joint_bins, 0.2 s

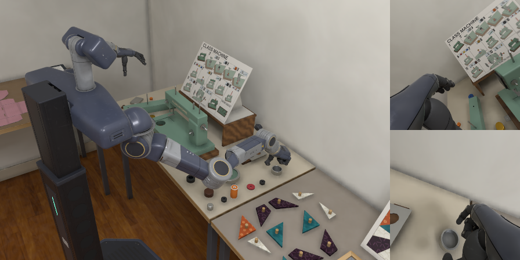R joints 46 67 -70 48 55 -50 27, 686 -405 839, 8 19 -98, 92 -40 0, 40, tips 15 9 116, 15 85 117, 6 44 74, -10 41 66, -21 39 59. L joints 75 70 -44 101 73 -83 1, 501 380 1104, 29 -8 -95, -94 16 -30, 96, tips 15 12 123, 21 -106 124, 4 -106 125, -13 -107 122, -28 -104 102. Torso joints 542. Base. Camera -485 -1060 1879, 58 59 -56, 71 -70 1

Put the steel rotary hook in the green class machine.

124 130 129 122 124 128 137 107 128 128 128 128 128 128 128 128 128 128 128 128 128 128 128 128 128 128 128 128 128 128 255 128 128 128 128 128 128 128 128 128 128 128 128 128 128 128 128 128 128 128
